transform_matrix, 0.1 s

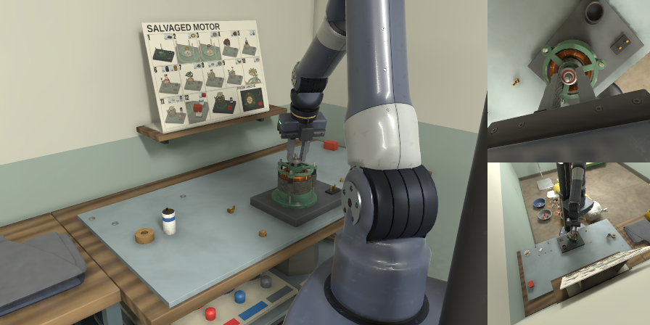R 348 -352 158, 19 -21 -96, -76 -65 -1, 24. Base. Camera -21 579 514, 46 -82 -35, -87 -49 0
matrix: 0.627 -0.756 0.187 0.348 -0.727 -0.655 -0.207 -0.352 0.279 -0.006 -0.960 0.158; gripper: 0.024
base: 0.000 0.000 0.000

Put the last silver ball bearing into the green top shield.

matrix: 0.627 -0.756 0.188 0.347 -0.727 -0.655 -0.208 -0.351 0.280 -0.006 -0.960 0.150; gripper: 0.000
